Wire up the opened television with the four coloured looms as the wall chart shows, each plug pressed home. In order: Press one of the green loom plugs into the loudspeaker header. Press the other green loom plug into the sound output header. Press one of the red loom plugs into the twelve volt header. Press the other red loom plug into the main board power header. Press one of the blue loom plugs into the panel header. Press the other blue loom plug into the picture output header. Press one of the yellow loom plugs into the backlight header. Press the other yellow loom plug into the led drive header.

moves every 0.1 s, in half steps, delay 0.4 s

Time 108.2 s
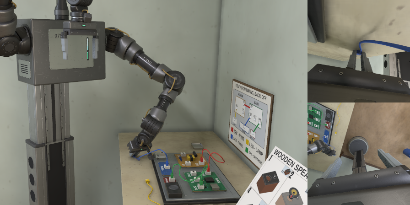C512 R434528556500600500427500432110e375434538 L477658659465571562413500451014e526562645

L508448487511444468500e533458543
L510454486515434465500e529458545
L510454483515432465500e526462550
L511456480517430469500
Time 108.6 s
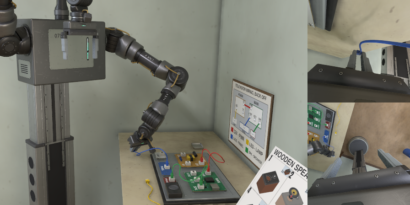C512 R434528556500600500427500432110e375434538 L478650658465572560416504445014e530556648

L511460480518430470500
L511462480520430473500
L510464483522428475500
L510468483523428477500
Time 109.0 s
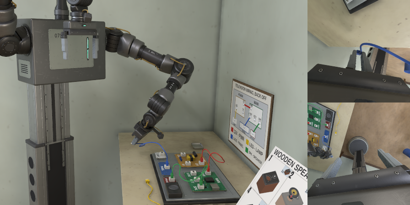C512 R435528556500600500427500432110e375434538 L480639655458577549453528416014e536547658

L510474486522428480500
L506480488520434483500e505480543
L504486492518444487500
L504490495514458492500
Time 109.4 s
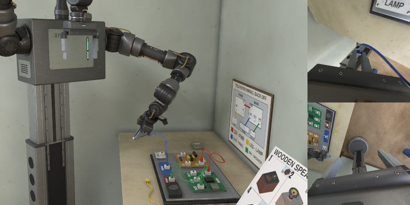C512 R434528556500600500427500432110e375434538 L482630651452580536508545411014e540542669

L502494496509472496500
L500496497506486498500
hold
hold
